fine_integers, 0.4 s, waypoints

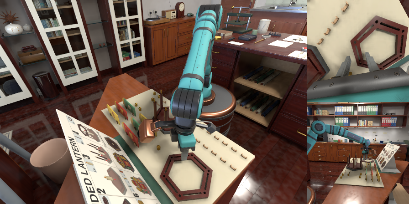R 871 301 51, 0 0 -100, 70 71 0, 44. Base. Camera 1198 474 546, -59 -55 -58, -65 76 -5
87065,30091,5094,11861,29081,-47,4372,0,0,0

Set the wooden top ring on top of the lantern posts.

87033,30117,2189,11858,29079,-59,4372,2,1,0
